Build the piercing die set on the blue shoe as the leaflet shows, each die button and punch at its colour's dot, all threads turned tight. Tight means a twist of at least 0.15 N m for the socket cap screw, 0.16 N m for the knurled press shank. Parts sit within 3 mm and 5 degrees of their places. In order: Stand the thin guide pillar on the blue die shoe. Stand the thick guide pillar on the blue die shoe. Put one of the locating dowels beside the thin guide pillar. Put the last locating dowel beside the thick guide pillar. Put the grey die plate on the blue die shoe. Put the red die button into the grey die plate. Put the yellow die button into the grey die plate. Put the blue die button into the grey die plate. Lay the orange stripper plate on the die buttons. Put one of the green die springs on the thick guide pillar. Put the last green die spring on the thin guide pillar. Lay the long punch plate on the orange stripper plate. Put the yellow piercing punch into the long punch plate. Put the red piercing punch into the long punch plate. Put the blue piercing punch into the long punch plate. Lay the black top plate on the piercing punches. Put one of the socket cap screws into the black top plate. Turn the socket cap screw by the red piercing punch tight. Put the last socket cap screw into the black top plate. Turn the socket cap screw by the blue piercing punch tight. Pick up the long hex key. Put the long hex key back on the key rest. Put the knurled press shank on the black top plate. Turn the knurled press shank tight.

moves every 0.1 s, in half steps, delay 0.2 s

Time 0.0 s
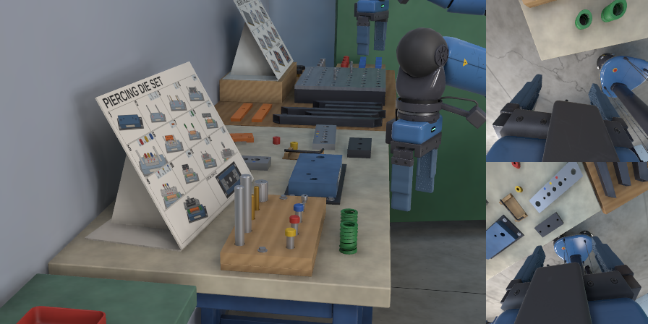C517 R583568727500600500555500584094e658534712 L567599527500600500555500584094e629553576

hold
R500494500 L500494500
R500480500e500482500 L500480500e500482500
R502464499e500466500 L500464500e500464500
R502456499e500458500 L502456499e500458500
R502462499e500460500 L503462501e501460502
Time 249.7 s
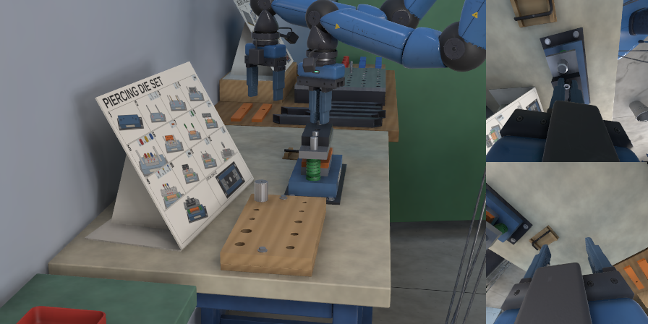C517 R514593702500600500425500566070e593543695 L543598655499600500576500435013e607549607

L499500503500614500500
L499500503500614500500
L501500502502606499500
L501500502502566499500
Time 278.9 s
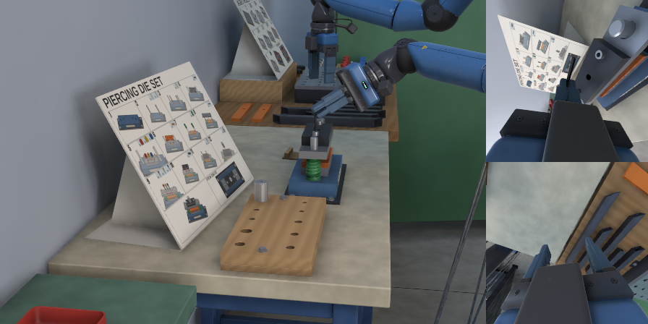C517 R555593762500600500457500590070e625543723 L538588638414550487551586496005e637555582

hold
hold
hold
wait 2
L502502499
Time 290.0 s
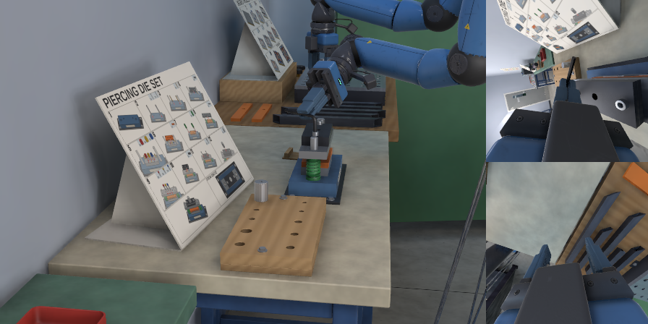C517 R555593762500600500457500590070e625543723 L532589636445549432538587532005e614557613

L500502496
L503502498500504500500
L505502501500512500500
L505502501502516499500
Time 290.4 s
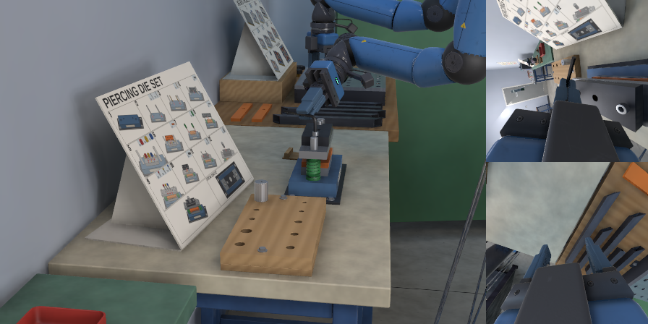C517 R555593762500600500457500590070e625543723 L532589635450550429537586534005e612557615

L507502503502516499500
L504502502501510502500
L501502502500502500500
L498502501502494499500
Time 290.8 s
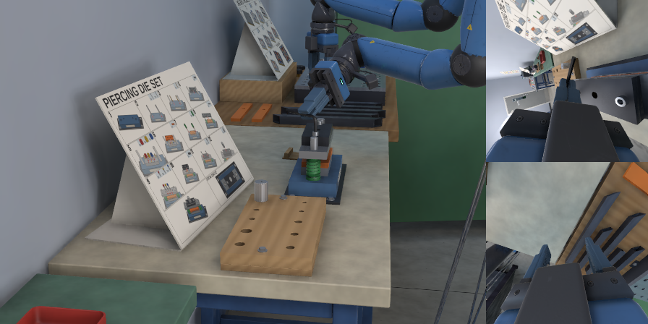C517 R555593762500600500457500590070e625543723 L533589636442550435540586530005e615557611

L496502498502490499500
L498502497502490499500
hold
hold
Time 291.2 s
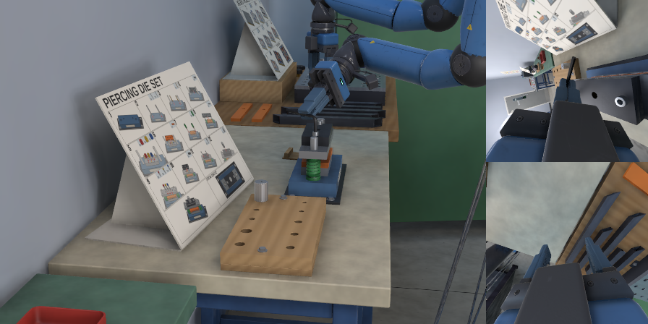C517 R555593762500600500457500590070e625543723 L533589636444549433539586531005e614557612

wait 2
L500500500
hold
L500502500
hold
L498502501
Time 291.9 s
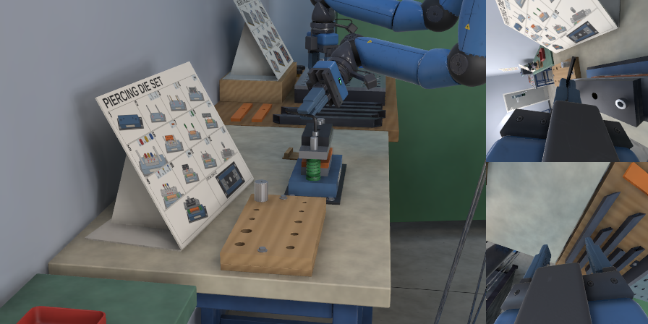C517 R555593762500600500457500590070e625543723 L533589636446550432539586532005e614557613

L497502499500494500500
L495500496501482502500
L494502494503482501500
L498502497
L502502499500506500500
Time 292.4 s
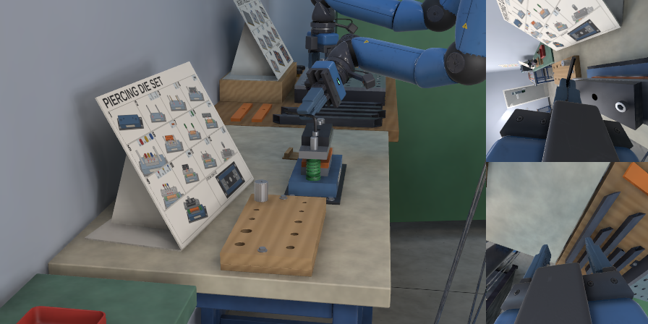C517 R555593762500600500457500590070e625543723 L532589635450549429536587534005e612556615

L507502503500520500500
L508502505501528502500
L509500507503528501500
L506502506502518499500
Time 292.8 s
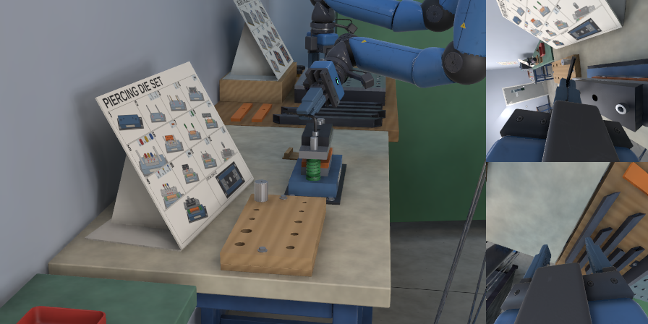C517 R555593762500600500457500590070e625543723 L532589636448549430538587533005e613557614

L501502502
L497502499500492500500
L495502496500482500500
L495502496500484500500
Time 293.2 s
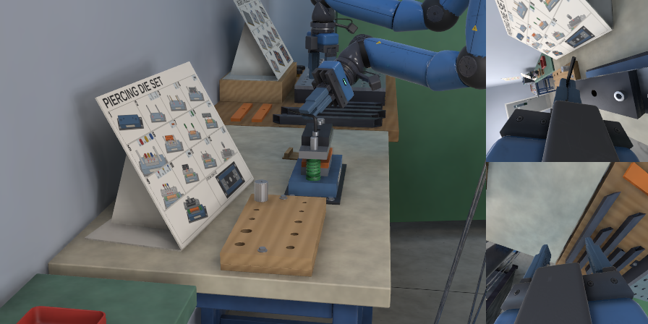C517 R555593761500600500457500590070e625543723 L533589636439549438542587528005e617558609

L497502499502492499500
hold
hold
hold
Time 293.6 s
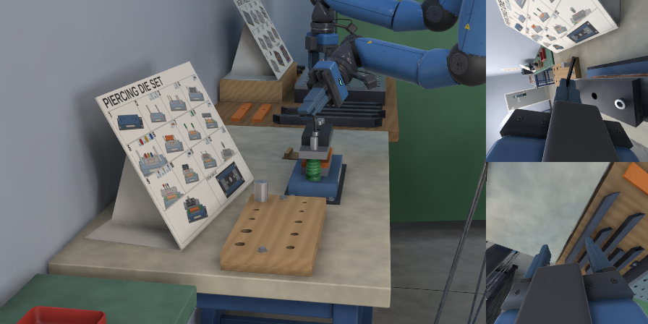C517 R555593762500600500457500590070e625543723 L533589636446549432539587531005e614557613

L500502500
hold
L500492500
L500480500
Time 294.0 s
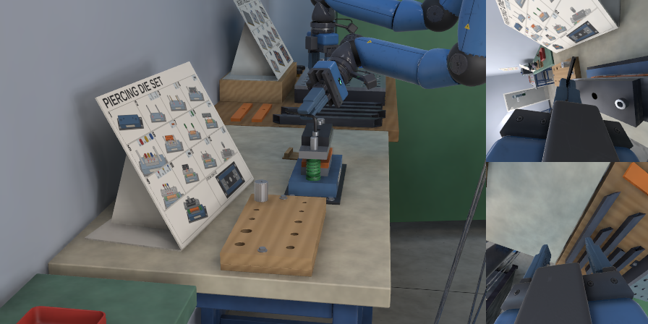C517 R555593762500600500457500590070e625543723 L533589636446549432539586532005e614557613

L504478502501510502500
L509488507500524500500
L513496506500542500500
L516502507500556500500
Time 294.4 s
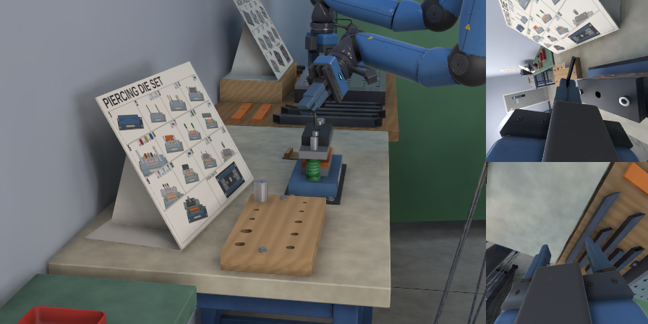C517 R555593762500600500457500590070e625543723 L533586636444550434540586531005e615557611

L512506505500558500500
L507506503503546501500
L503504501503528501500
L500502500500512500500
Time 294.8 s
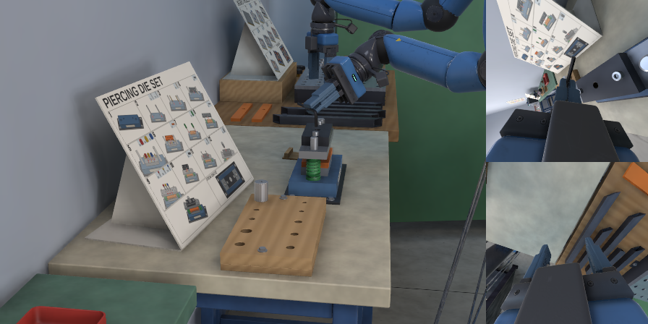C517 R555593762500600500457500590070e625543723 L536586638424550459549586515005e626558596

hold
hold
hold
hold
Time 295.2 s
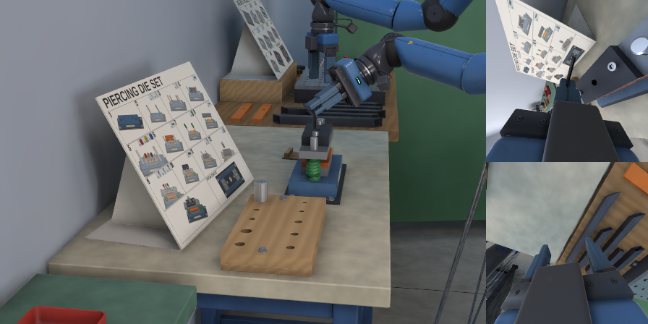C517 R555593762500600500457500590070e625543723 L536587638419551470551586509005e630557591

hold
L500500500
hold
hold
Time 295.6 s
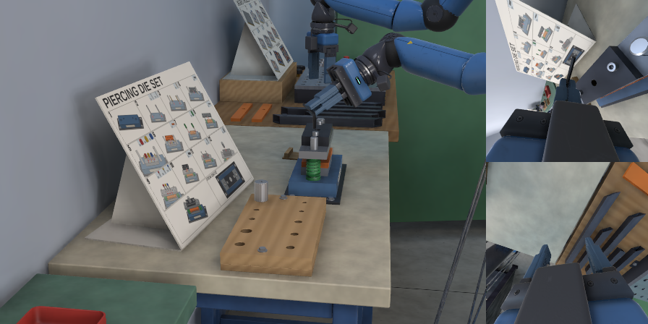C517 R555593762500600500457500590070e625543723 L536587638419551470551586509005e630557591

hold
L502504499498500501500
L502508499
L502508499
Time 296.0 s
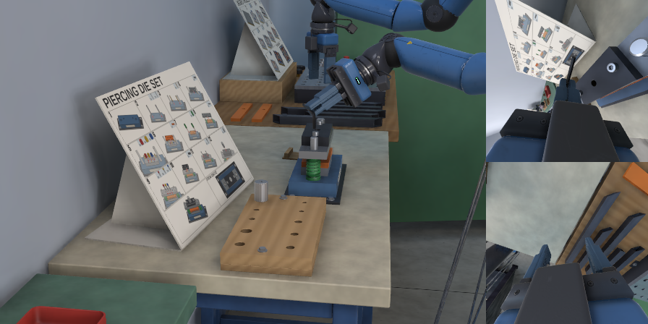C517 R555593762500600500457500590070e625543723 L536587638419551470551586509005e630557591

L500506500
L500504500
hold
L500502500500500500500
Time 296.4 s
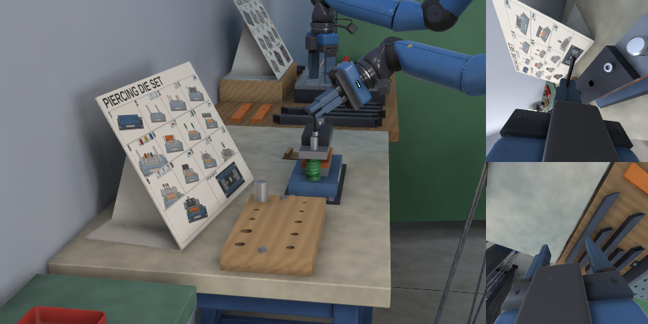C517 R555593762500600500457500590070e625543723 L536589638419550469550586508005e630557591

hold
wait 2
L500504500
hold
hold
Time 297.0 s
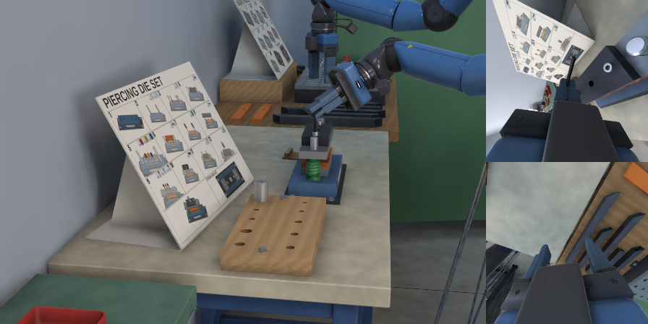C517 R555593762500600500457500590070e625543723 L536589638419550469550586508005e630557591

hold
hold
hold
L500506500
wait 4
